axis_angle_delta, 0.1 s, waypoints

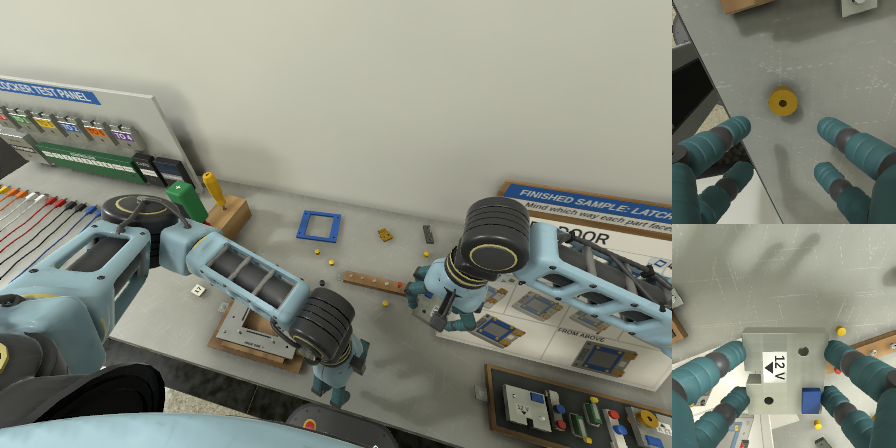R 354 -109 151, 2 2 -100, 36 93 2, 50, tips 19 -32 131, 19 34 131, -19 34 131, -19 -32 131. L 225 27 55, -5 -17 -98, 96 -27 0, 44, tips 19 30 131, 19 -30 131, -19 -31 131, -19 30 131. Base. Camera 128 19 615, 61 16 -77, 25 -97 0

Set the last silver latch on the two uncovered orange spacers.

right position: -2.5 -11.3 0.0; rotation: -0.04 0.07 -1.00 14.3; gripper: 3.5; thumb: 0.0 2.0 -0.5; index: 0.0 -3.0 -0.9; middle: 0.0 -3.1 -0.9; ring: 0.0 2.9 -0.9
left position: 0.0 0.0 0.0; rotation: -0.38 -0.54 0.75 0.3; gripper: 4.4; thumb: 0.0 0.0 0.0; index: 0.0 0.0 0.0; middle: 0.0 0.0 0.0; ring: 0.0 0.0 0.0
base: 0.0 0.0 0.0
